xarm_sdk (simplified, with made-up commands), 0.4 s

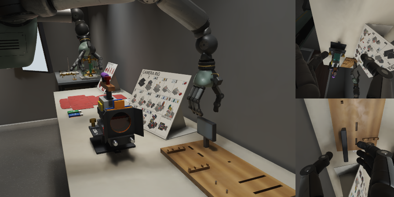R 656 -316 149, 0 0 -100, -98 18 0, 59, tips 0 -39 145, 23 38 147, 0 37 147, -23 38 147. L 459 359 275, -1 -48 -88, 100 1 -1, 80, tips 0 49 145, 23 -102 129, 0 -48 146, -23 -99 133. Base. Camera -4 -1038 406, 48 85 -21, 86 -50 -5
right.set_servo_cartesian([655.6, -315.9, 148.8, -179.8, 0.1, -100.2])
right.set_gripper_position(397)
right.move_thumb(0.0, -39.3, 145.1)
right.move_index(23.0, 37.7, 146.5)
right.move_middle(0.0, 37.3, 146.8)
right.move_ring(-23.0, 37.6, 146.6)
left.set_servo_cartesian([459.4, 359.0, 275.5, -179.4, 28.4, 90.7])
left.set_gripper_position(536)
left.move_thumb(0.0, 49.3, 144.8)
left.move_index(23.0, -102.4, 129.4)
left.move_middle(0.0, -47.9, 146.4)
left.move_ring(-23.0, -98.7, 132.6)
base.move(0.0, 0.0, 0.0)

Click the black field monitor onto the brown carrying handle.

right.set_servo_cartesian([655.5, -314.7, 124.6, -179.3, -0.2, -100.2])
right.set_gripper_position(302)
right.move_thumb(0.0, -31.9, 145.1)
right.move_index(23.0, 30.0, 146.5)
right.move_middle(0.0, 29.8, 146.8)
right.move_ring(-23.0, 30.0, 146.6)
left.set_servo_cartesian([459.5, 359.1, 275.4, -179.4, 28.4, 90.7])
left.set_gripper_position(541)
left.move_thumb(0.0, 49.8, 144.8)
left.move_index(23.0, -103.1, 128.8)
left.move_middle(0.0, -48.2, 146.4)
left.move_ring(-23.0, -102.2, 129.2)
base.move(-0.1, 0.0, 0.0)
